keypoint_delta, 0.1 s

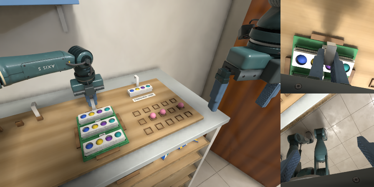R 222 194 235, 0 100 0, 99 0 12, 110. L -205 367 447, -4 99 10, 89 0 45, 13. Base. Camera 450, 0 58 81, 100 0 0

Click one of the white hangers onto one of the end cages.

R500500501499501500499501500 L500517501496500496504500500 B500500500
